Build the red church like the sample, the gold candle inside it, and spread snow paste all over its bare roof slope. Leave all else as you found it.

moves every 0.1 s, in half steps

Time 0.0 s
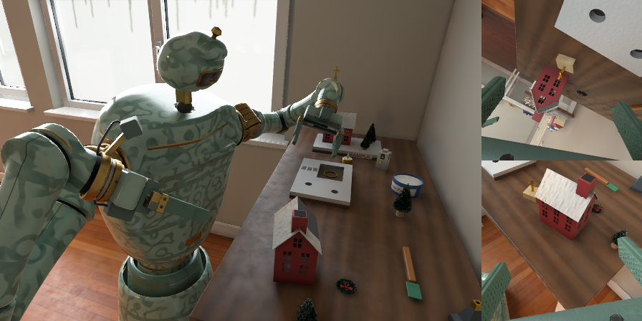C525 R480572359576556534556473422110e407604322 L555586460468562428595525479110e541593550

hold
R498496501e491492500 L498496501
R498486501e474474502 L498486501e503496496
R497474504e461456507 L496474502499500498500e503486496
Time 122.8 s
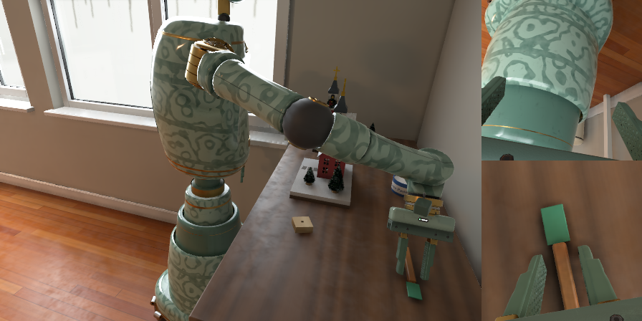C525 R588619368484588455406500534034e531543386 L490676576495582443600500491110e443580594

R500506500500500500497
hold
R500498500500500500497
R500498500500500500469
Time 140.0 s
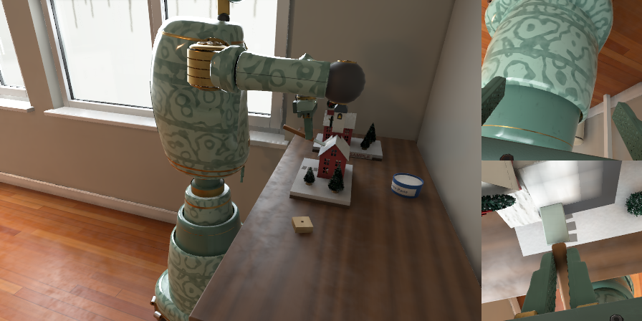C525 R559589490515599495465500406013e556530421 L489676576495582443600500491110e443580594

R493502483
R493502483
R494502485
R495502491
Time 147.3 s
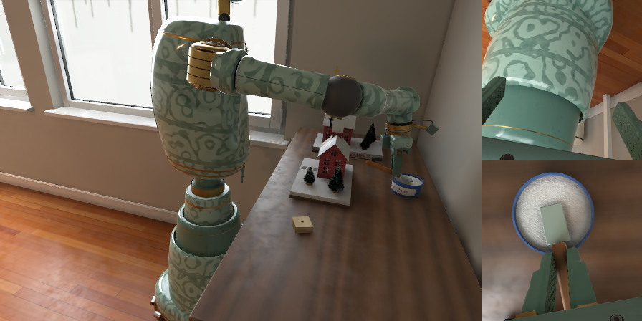C525 R621606459514599496480499402013e555538421 L490676576495582443600500491110e443580594

R496506502
hold
R496506500
R494506501
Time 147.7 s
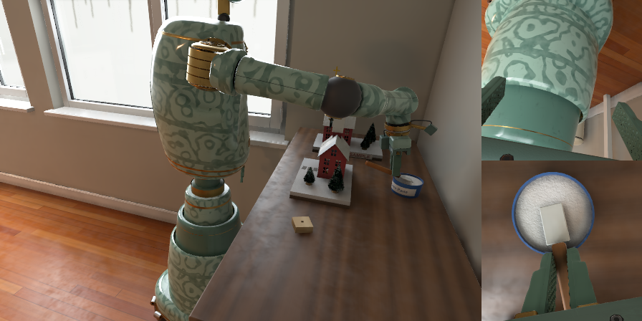C525 R621606459515599496480499402013e555538420 L490676576495582443600500491110e443580594

hold
hold
R496504500
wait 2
R496476500501500502500
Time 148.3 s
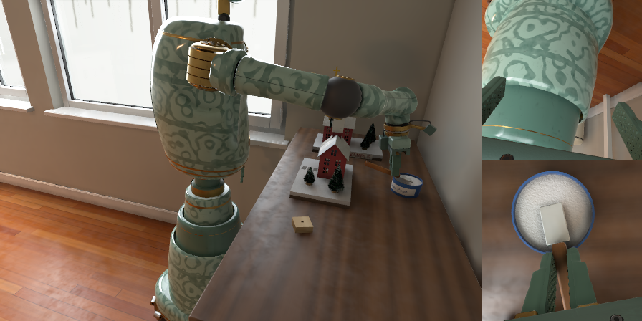C525 R620607460515599496480499402013e555538420 L490676576495582443600500491110e443580594

R494448497500498500500
R484418481
R468408469500502500500
R459402460
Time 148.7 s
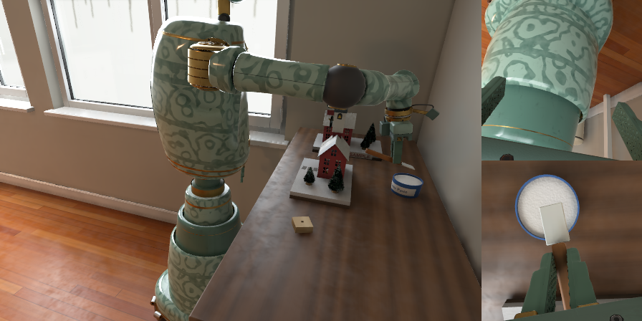C525 R617592457516599496480500402013e553530413 L490676576495582443600500491110e443580594

R452406460501502502500
R439412464499502503500
R424420472500504504500
R409438486500506504500
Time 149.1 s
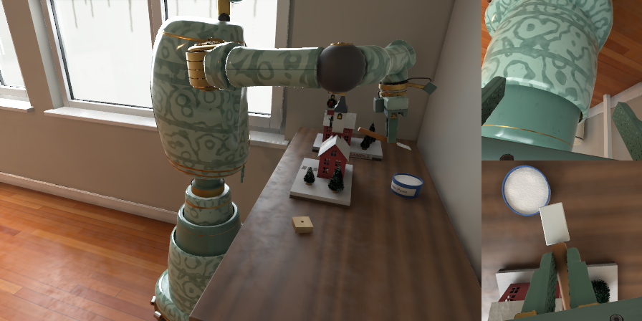C525 R607576450516599497479500402013e546519400 L490676576495582443600500491110e443580594

R397458502500508504500
R391478516501508506500
R389490526501508506500
R389500533501508506500
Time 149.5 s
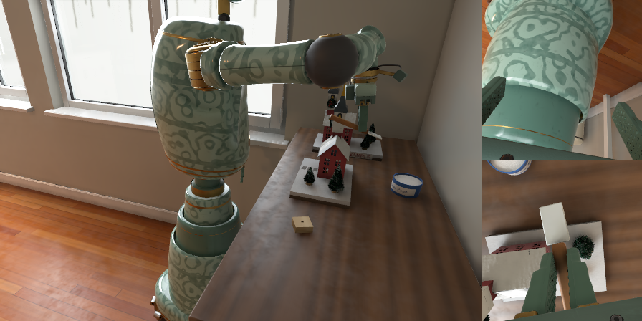C525 R586568452513599497473501404013e540516393 L490676576495582443600500491110e443580594

R392506540500508504500
R402514553502508504500
R416522568502506504500
R439530581502504504500
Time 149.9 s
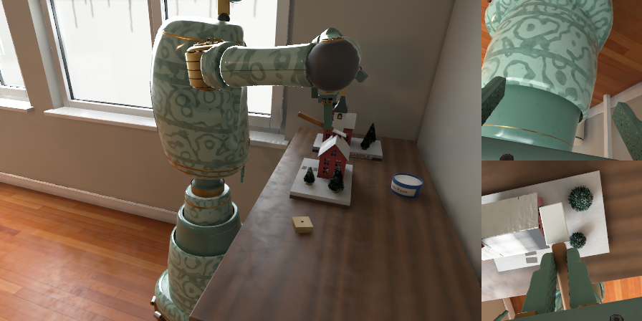C525 R565570462511599497468501405013e543519396 L490676576495582443600500491110e443580594

R457534583502504504500
R473528566
R484520542
R493510522
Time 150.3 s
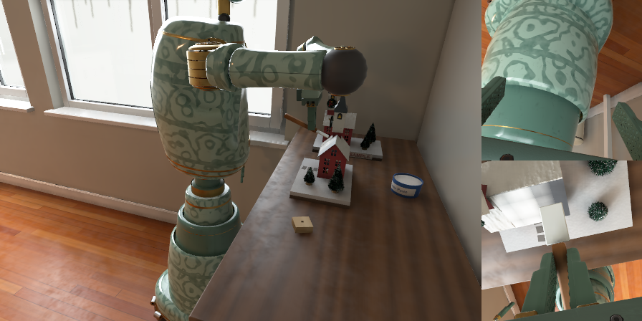C525 R557577478509600497466500406013e551523408 L490676576495582443600500491110e443580594

hold
hold
hold
R510508497
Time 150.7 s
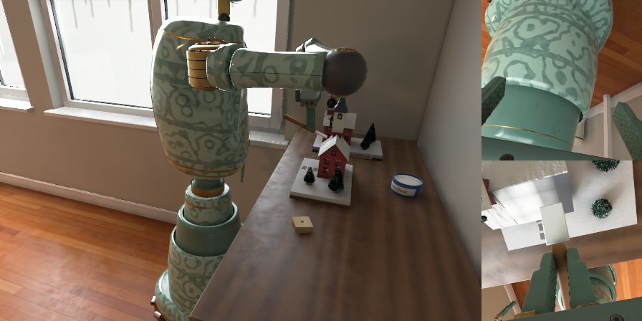C525 R557577479509600498466501406013e551523408 L490676576495582443600500491110e443580594

R522516495499502503500
R522516495
R516510496
R510508497
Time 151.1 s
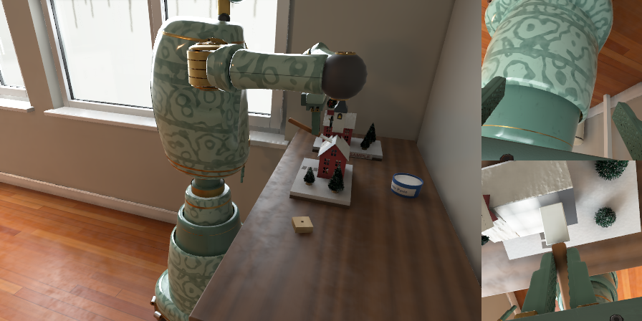C525 R561580478507600497465500406013e551525408 L490676576495582443600500491110e443580594

R508506498
R504504498
hold
hold
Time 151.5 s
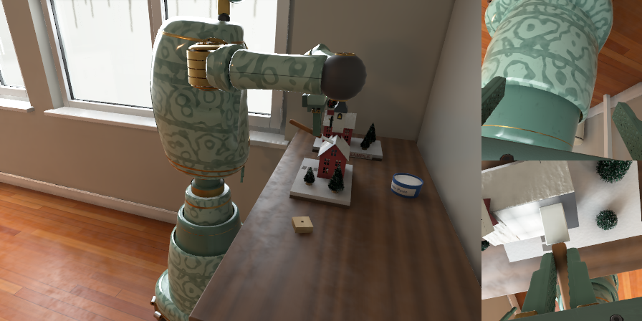C525 R562581478508600497465500406013e551525408 L490676576495582443600500491110e443580594

hold
hold
R498502496
R495502491
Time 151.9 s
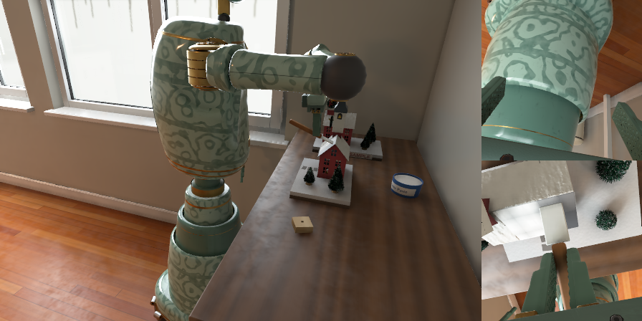C525 R561581477508600497465500406013e551525408 L490676576495582443600500491110e443580594

R495502487
R494502485
R494502485
hold
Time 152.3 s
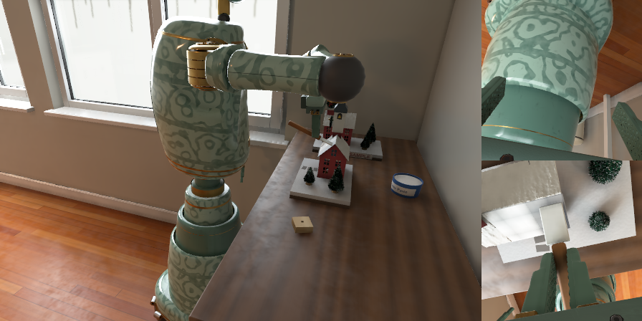C525 R560581474508600498465500406013e549526405 L490676576495582443600500491110e443580594

R501502502
R504502512
R506502515
R507502517
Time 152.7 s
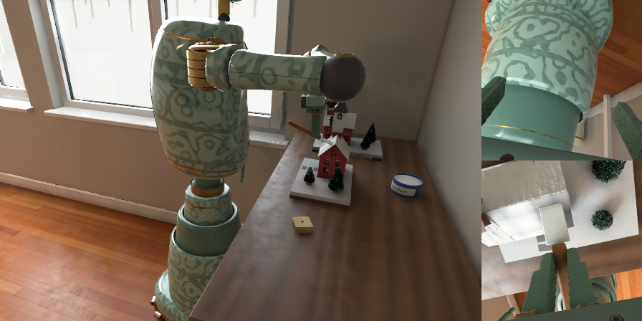C525 R561582476508600497465500406013e550526406 L490676576495582443600500491110e443580594

R507502517
R503502510
R498502496
R494502488
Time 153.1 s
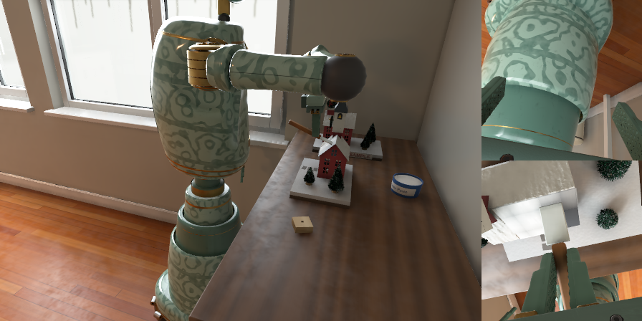C525 R561582478508600497465500406013e551526408 L490676576495582443600500491110e443580594

R493502483
R494502485
R494502485
hold
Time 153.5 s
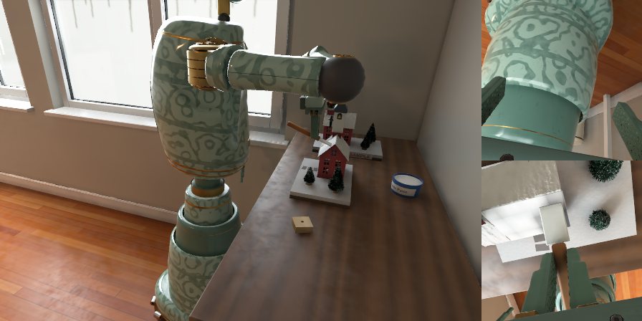C525 R560582475508600498465500406013e549526405 L490676576495582443600500491110e443580594

R501502502
R504502512
R507502517
R507502517
